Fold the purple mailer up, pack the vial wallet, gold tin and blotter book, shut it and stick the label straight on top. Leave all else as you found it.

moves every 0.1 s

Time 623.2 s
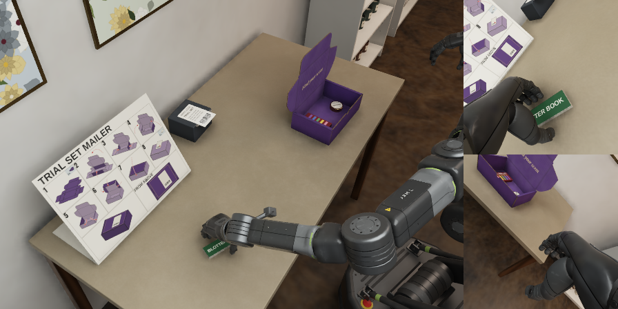C547 R692732579500600501406500533072t515503624i521591625m504590625r487591621l473593608e784686535 L495771415500600500558500419061t515491624i521416626m504416625r487415622l473413609e569689363

hold
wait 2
R500501503
hold
hold
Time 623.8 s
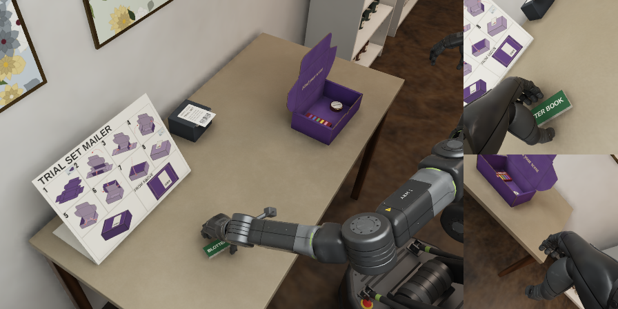C547 R692732579500600501406500534072t515503624i521591625m504590625r487591621l473593608e783686535 L495771415500600500558500419061t515491624i521416626m504416625r487415622l473413609e569689363

hold
Lt500495500i500504500m500504500r500504500l499504500
Lt500489500i500510500m500510500r500510500l499510500
Lt500488500i500512500m500512500r500512500l500512500
Lt500489500i500512500m500512500r500512500l500511500
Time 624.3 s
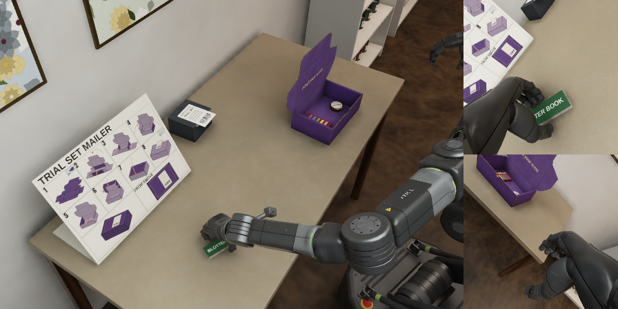C547 R692732579500600501406500534072t515503624i521591625m504590625r487591621l473593608e783686535 L495771415500600500558500419044t515482624i521423626m504424625r487424622l472422609e569689363

Lt500490500i500513500m500512500r500513500l500512500
Lt500491500i500511500m500507500r500506500l500505500
Lt500503500i500504500m500499500r500500499l500505500
Lt501490497i500505498m500502498r500503499l500503500
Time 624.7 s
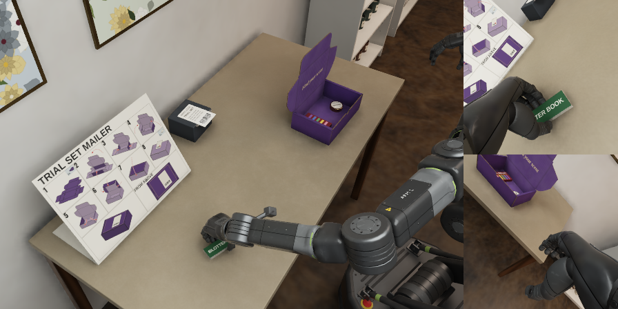C547 R692732579500600501406500534072t515503624i521591625m504590625r487591621l473593608e783686535 L495770415500600500558500419033t515479625i521431627m504431626r487432622l473432609e569689363

Lt502478493i500511496m500505497
Lt503467489i500516495m500509497r500504499
Lt502470490r501505499
Lt501470490i499518494m501510497l500501500
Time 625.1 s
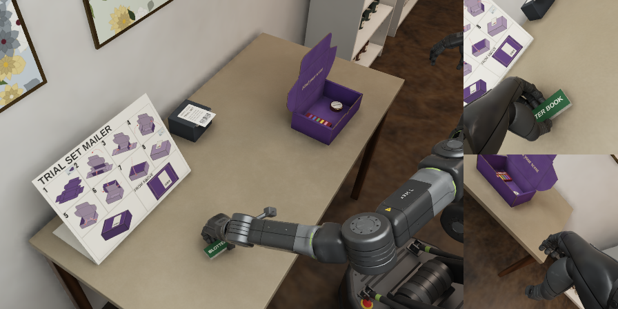C547 R692732579500600501406500534072t515503624i521591625m504590625r487591621l473593608e783686535 L495771415500600500558500419030t516476624i521431626m503432625r487433622l472435609e569689363

hold
hold
L500494500
L500479501
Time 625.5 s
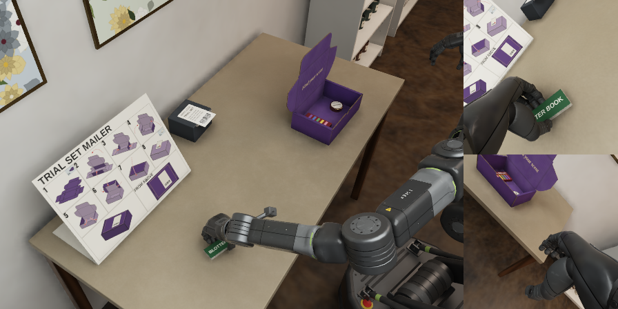C547 R692732579500600501406500534072t515503624i521591625m504590625r487591621l473593608e783686535 L495770415500600500558500419030t516477624i520432625m504432625r488433622l473436609e569689363

L500460502
L502446504500501500500
L507443511500503500500
L516449525500506500500e506498494
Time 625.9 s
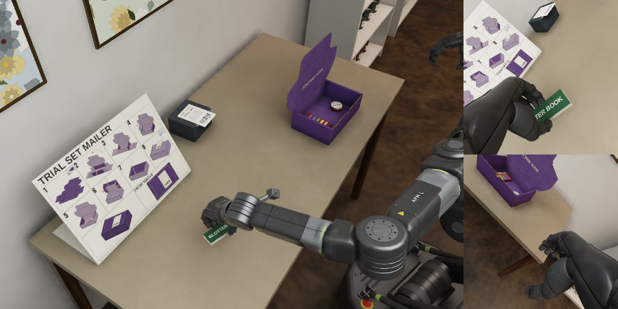C547 R692732579500600501406500534072t515503624i521591625m504590625r487591621l473593608e783686535 L496750417499600500556500417030t516477624i520432625m504432625r488433622l473436609e573686359

L525464537500509499500e501502499
L531480546500511499500e496502504
L535493552500513499500e492503508
L537499554500514500500
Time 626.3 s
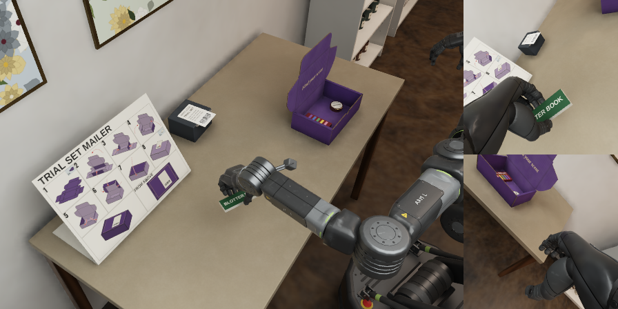C547 R692732579500600501406500534072t515503624i521591625m504590625r487591621l473593608e783686535 L509740435500600500543500410030t516477624i520432625m504432625r488433622l473436609e572686360

L536499553500514500500
L535499553500513500500t500470490i500517496m500508498r500505498
L536500553500514499500
L536500553500514499500
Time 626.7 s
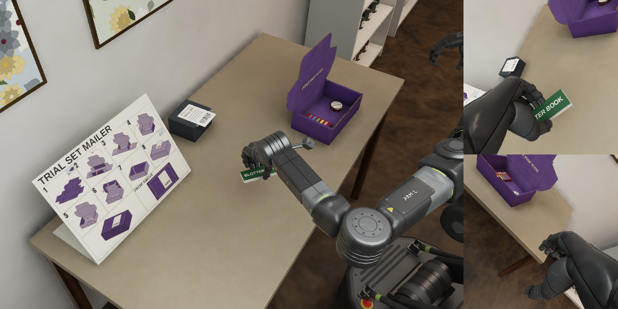C547 R692732579500600501406500534072t515503624i521591625m504590625r487591621l473593608e783686535 L524740458500600499523499403030t516477624i521432626m504432625r487433622l473436609e565690368

L536500552500514500500
L536499553501514500500e480508534
L536499553501514500500
L536499553501514500500
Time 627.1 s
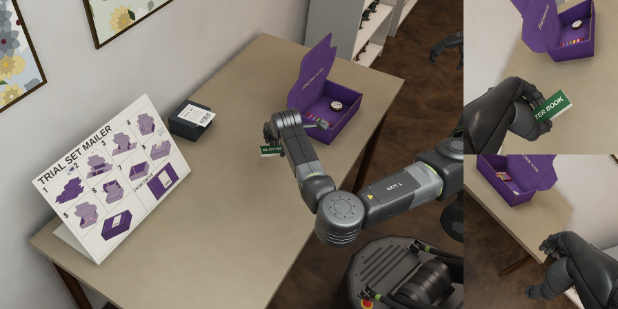C547 R692732579500600501406500534072t515503624i521591625m504590625r487591621l473593608e783686535 L539740481500600500502500400030t516477624i521432626m504432625r487433621l473436609e556694383

L536500551500514499500
L536500551500514500500
L537499552500514500500t499470490i500517495e489506553
L536499552500513500500e493505556
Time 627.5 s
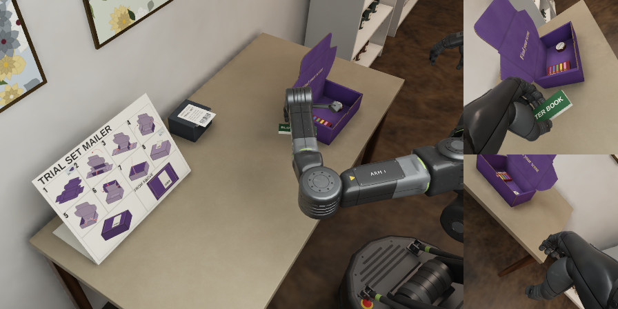C547 R692732579500600501406500534072t515503624i521591625m504590625r487591621l473593608e783686535 L555740504500600499481499402030t516477624i521432626m504432625r487433621l473436609e550698404

L536499552501513500500e497504557
L536500551501514500500
L535499550501514500500
L535498551501513500500
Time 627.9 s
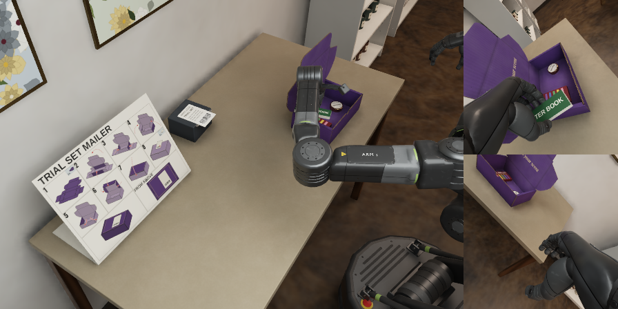C547 R692732580500600500406500533072t515503624i521591625m504590625r487591621l473593608e783686535 L570740527500600499461500408030t515477624i522432626m504432626r487433622l473436609e550700429

L536500551501513500500
L536503551500513500500e521500559
L532508545500511500500
L522516531501508500500
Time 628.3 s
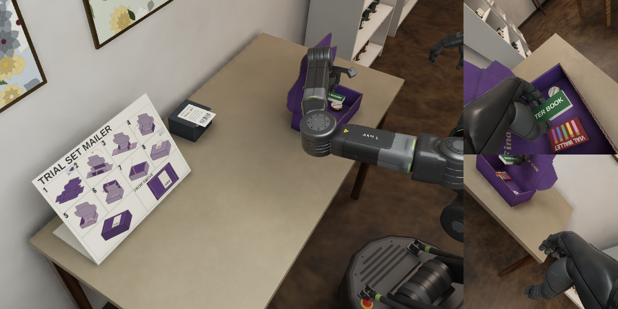C547 R693733580500600500406500534072t515503624i521591625m504590625r487591621l473593608e783686535 L585742549500600499445499417030t515477624i522432626m504432626r487433622l473436609e558701455

L512520516501504500500
L504512505
R499498498 L500502499501500500500
L499499498
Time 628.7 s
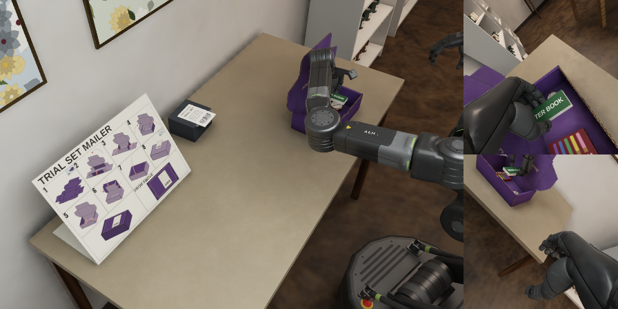C547 R692732580500600500406500533072t515503624i521591625m504590625r487591621l473593608e783686535 L588747554500600499442500419030t515477624i522432626m504432626r487433622l473436609e561704460

hold
hold
hold
R500498497 L500499497
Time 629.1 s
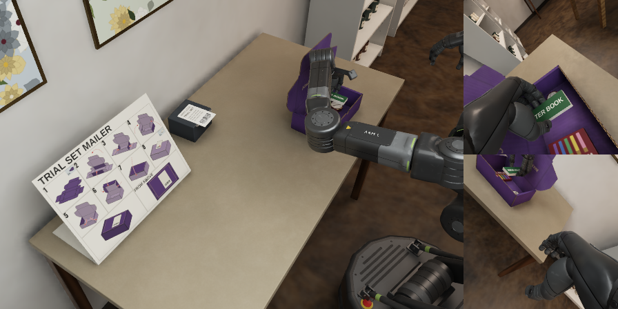C547 R692732580500600500406500534072t515503624i521591625m504590625r487591621l473593608e783686535 L588747554500600500442500419030t515477624i522432626m504432626r487433622l473436609e561704460

hold
hold
hold
L500519498
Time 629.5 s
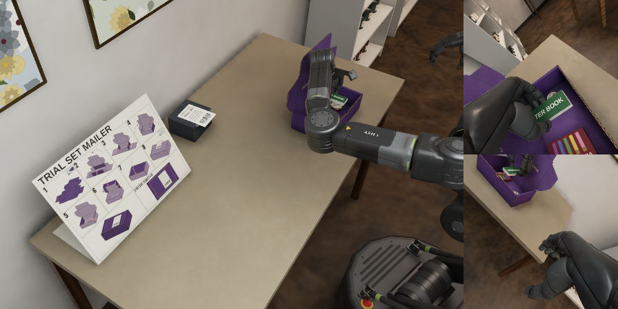C547 R692732579500600500406500533072t515503624i521591625m504590625r487591621l473593608e784686535 L588748554500600500442500419030t515477624i522432626m504432626r487433622l473436609e561704459

L500539498
L500545498
L500538499e506516500
L500530499
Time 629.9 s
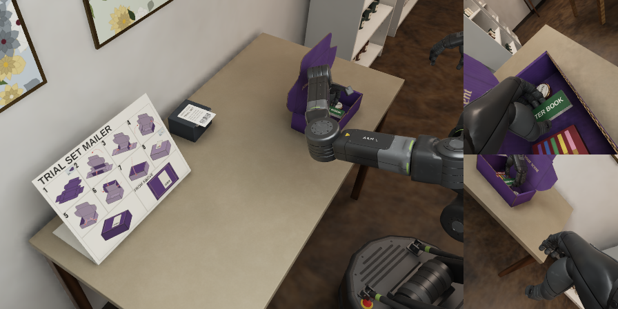C547 R692732579500600500406500534072t515503624i521591625m504590625r487591621l473593608e784686535 L588765553500600499442500419030t515477624i522432626m504432626r487433622l473436609e563713459

L499519499
R500499498 L499509499
L500502499
hold
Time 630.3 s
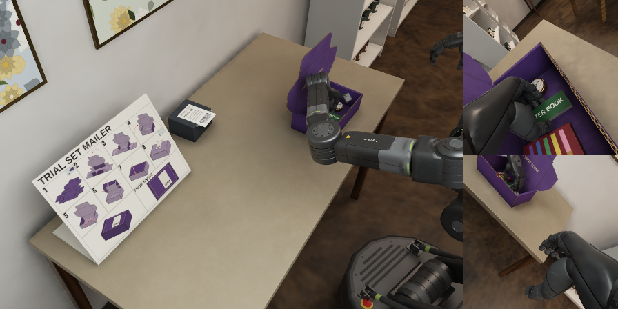C547 R693732579500600500406500533072t515503624i521591625m504590625r487591621l473593608e784685535 L588770554500600500442500419030t515477624i522432626m504432626r487433621l473436609e564715459

hold
R494499498500499500500 Lt500484497i499509498m500505499r501502499
R488499497500498500500 Lt500499500i500500501m500501500r500500501
R484499496500497500500 Lt500501500i500499500m500499500r500499500l500499500
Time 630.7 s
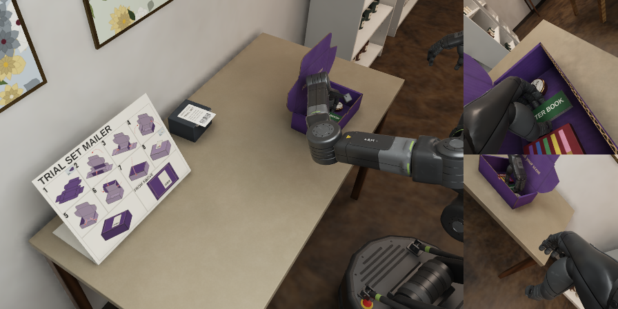C547 R689732578500600500405500532072t515503624i521591625m504590625r487591621l473593608e782686537 L588770554500600500442500419033t515480625i521432626m504432626r487432622l473436609e564715459

R483499495500497500500 L499500499t500501500i500498500m500498500r500498500l500498500
R481498495500497500500 L500495499i500497500m500497500r500497500l500497500
R480498494500496500500 L500486499t500501500i500496500m500496500r500497500l500496500
R479499494500496500500 L500472499t500504500i500492500m500493500r500493500l500489500
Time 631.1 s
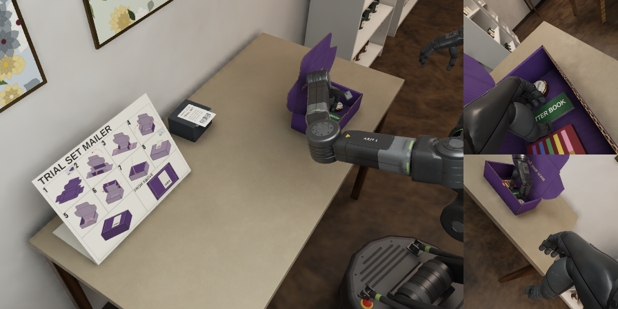C547 R681732576500600500404500526072t515503624i521591625m504590625r487591621l473593608e778688543 L588766554500600500442500419038t515481624i522428626m504428626r487429622l473432609e564714459

R479499493500496500500 L499460498t500503500i500494500m500495500l500489500
R480498493500496500500 L498450495t500501500e490474497
R480498494501496500500 L496446489500498500500i500500499
R479498494501496500500 L489453473500493500500
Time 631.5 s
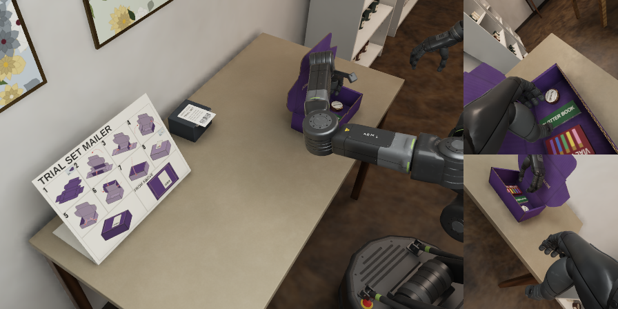C547 R672732574500600500402500520072t515503624i521591625m504590625r487591621l473593608e772690549 L587745550500600500444500417044t515483624i522424625m504424626r487424622l473422609e559704457

R479498494500496500500 L481464457500489500500
R479499493500497500500 L477478446500487500500
R479499493500496500500 L476487442500485500500e481490440
R480499493500496500500 L476491441499485499500e486491437
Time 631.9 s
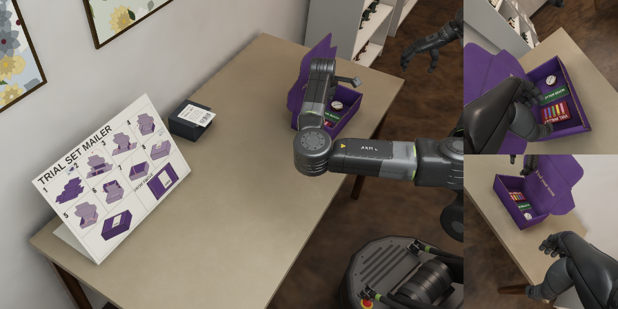C547 R663732571500600500401500515072t515503624i521591625m504590625r487591621l473593608e764693556 L577737527499600500462500407044t515483624i522424625m504424626r487424622l473422609e550699434

R480499494500496500500 L476491442499485499500e491492435
R481499495500497500500 L476492442499485500500e497493436
R483499495500497500500 L475492442499485500500e503492437
R485499495500497500500 L477493445499486499500
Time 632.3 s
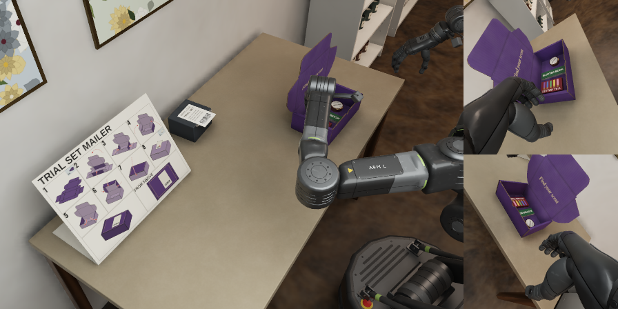C547 R655732569500600500400500510072t515503624i521591625m504590625r487591621l473593608e757694561 L567733503500600500484500401044t515483624i522424625m504424626r487424622l473422609e549695406

R488499496500497500500 L481494453500488500500
R493499498 L489496472500493500500
R498499499
L500500500
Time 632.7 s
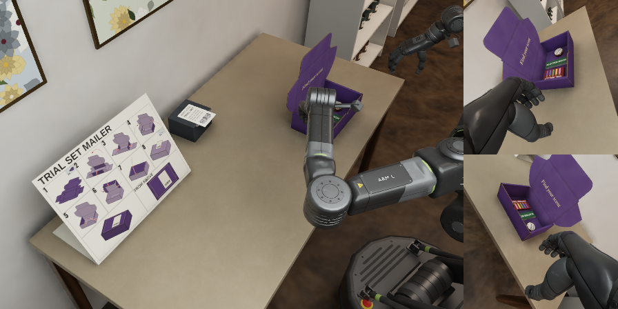C547 R653732568500600500400501508072t515503624i521591625m504590625r487591621l473593608e753695562 L563732493500600500492500400044t515483624i522424625m504424626r487424622l473422609e553693392

hold
hold
hold
B499497505
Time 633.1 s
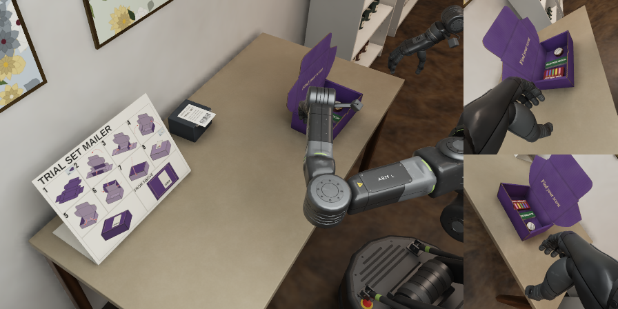C547 R653732569500600500400500508072t515503624i521591625m504590625r487591621l473593608e753695562 L563732493500600500492500400044t515483624i522424625m504424626r487424622l473422609e553693392

B498487518
B497474536
R504500502500500501500 B496464551
B495459558
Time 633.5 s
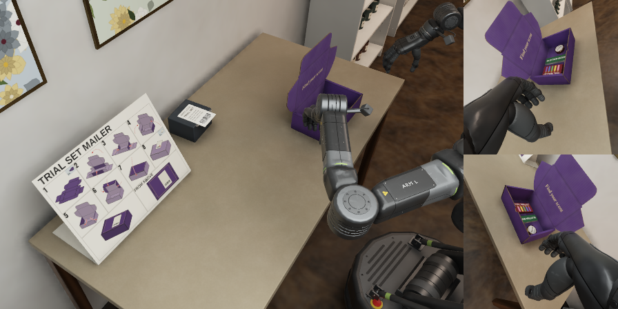C547 R648732571500600500400500496072t515503624i521591625m504590625r487591621l473593608e750695574 L568732485500600500504500400044t515483624i522424625m504424626r487424622l473422609e566693386

B495460556
B496467547
B498479531
B499491513
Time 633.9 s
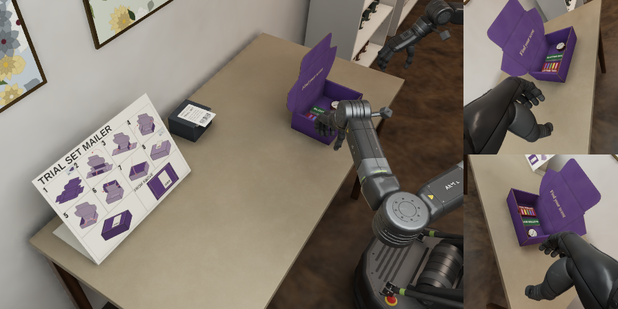C547 R644732575500600500401500484072t515503624i521591625m504590625r487591621l473593608e743695591 L575732480500600500516500401044t515483624i522424625m504424626r487424622l473422609e588693378

hold
hold
hold
hold
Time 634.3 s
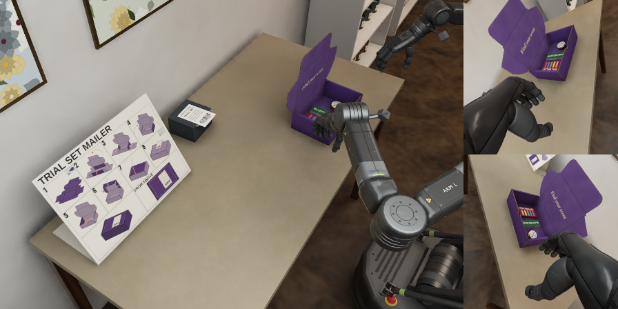C547 R643732574500600500401500484072t515503624i521591625m504590625r487591621l473593608e743695592 L574732479500600500516500401044t515483624i522424625m504424626r487424622l473422609e588693378

hold
hold
hold
R498499501t500501500m500499500r500499500 L500500500501501500500
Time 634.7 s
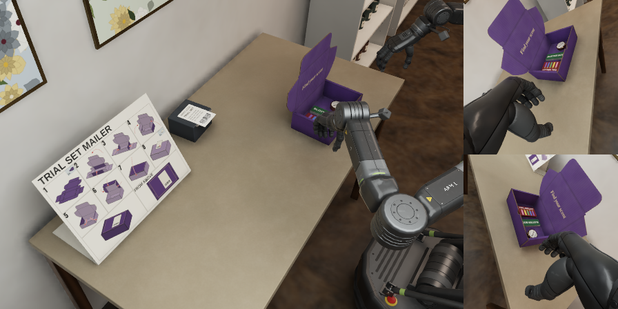C547 R644732574500600500401500484072t515503624i521591625m504590625r487591621l473593608e743695592 L575732479500600500516500401044t515483624i522424625m504424626r487424622l473422609e588693379

R489497513500503502500t500506500i500495500m500495500r500494500l500495501 L499502506503504500500t500506500i499494501m500494500r500494500l500494500
R478496527500507503500 L497505513505508499500t500508500i499492501m500492500r500491500l500492500
R468495539499509504500t500506500i500495500m500495500r500494500l500495501 L496507519507512498500i500493500
R463495544498511506500t500501500i500499500m500499500l500497500 L495508522509514498500l500497500
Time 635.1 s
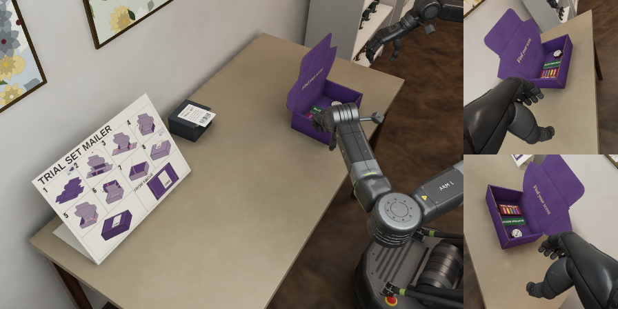C547 R633730587495600499400495494061t515509624i521585625m504585625r488584621l473587609e737696593 L573735486503600508502508400058t515490624i521416626m504417626r487415622l473414609e587695381

R465497543493515508500t500508500i500496500m500498500 L495509522510515498500
R469500538487518509500t500502500i500498500m500498500 L495509521510515498500
R475501532482519510500t500505500i500497500e489508500 L496509522510515498500
R481503526480518511500t500498500e493507500 L496509522510515498500
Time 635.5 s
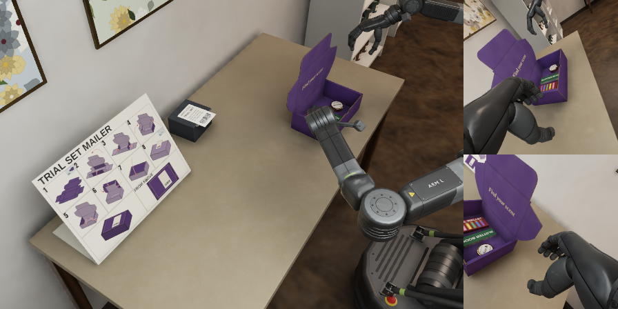C547 R619731601480596480404485522054t515513624i521583625m504583625r488583621l473585609e728700594 L571739496509597522480523405060t515490624i521416625m504416626r487415622l473413609e584701389

R485504522480518511500m500499500 L496509522510515499500
R486505520480518510500 L496509522510515499500
R486504519480518510500 L496511524510515498500
R486504518480518510500 L497515524509514498500
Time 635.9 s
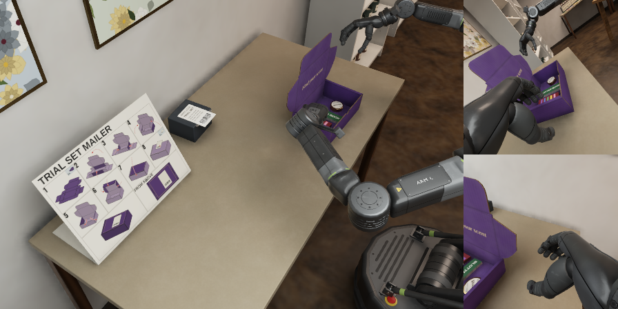C547 R611733609459582460416483552056t515511624i521582625m504582625r488583621l473585609e726704593 L569744507518593533461537416060t515490624i521416625m504416626r487415622l473413609e581710401

R486505518480518510500 L500520521507511499500
R485505517480517510500 L503522517505507500500e501514523
R483506517479517510500 L505521511e501510515
R479505515480517510500 L504518505501501500500e502508508
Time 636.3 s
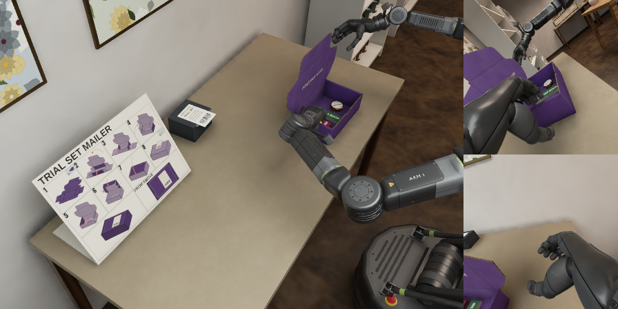C547 R603735617438561451434493575056t515511624i521582625m504582625r488583621l473585609e723710592 L570753514522591536454542422060t515490624i521416625m504416626r487415622l473413609e581717411

R468504505485514507500 L502515501
R459502493490509505500 L501511500
R462500481495505503500 L500509499
R473499475 L500510498
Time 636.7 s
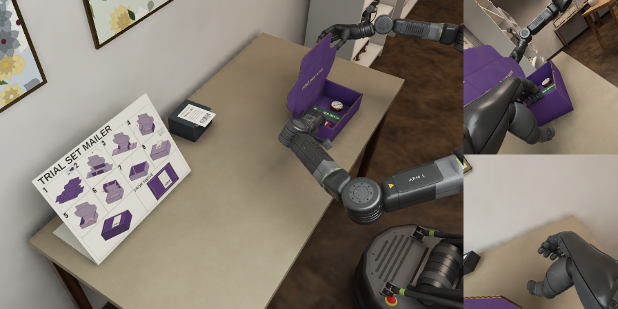C547 R587736613428550451444500583056t515511624i521582625m504582625r488583621l473585609e711712590 L570756514522590538454544423061t515490624i521415625m504414625r487415622l473413609e582719412

R486498483e492494501
R495499493e497495501 L501509499m500503501
hold
Li499503500m500505501
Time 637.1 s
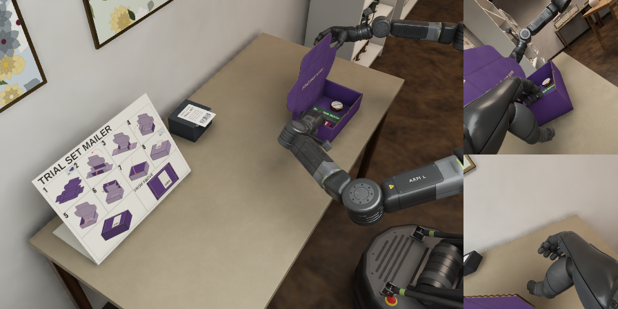C547 R585735610428550452444500583056t515511624i521582625m504582625r488583621l473585609e709711590 L570757514523589539454545424063t515491624i521414625m504413625r487415622l473413609e582720412

L502508500
Lm499506501
R500499501 Li499503500
Li499504500m500506501
Lm500506502
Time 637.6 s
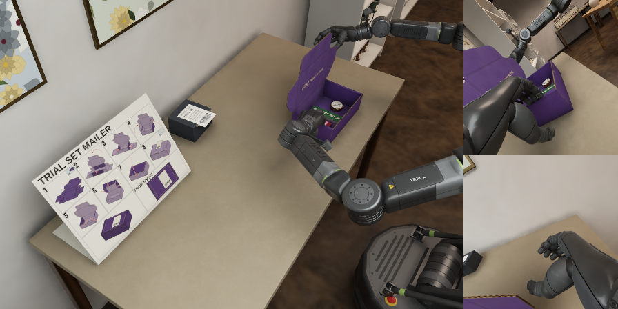C547 R585735610428550452444500583056t515511624i521582625m504582625r488583621l473585609e709711590 L570756514523589539454545424061t515491624i521415625m504414625r487415622l473413609e582720412

Lm500507502
Li500503500
R500500500 Li500503500
R503500497
R509500492 Lm499507501
R514500490
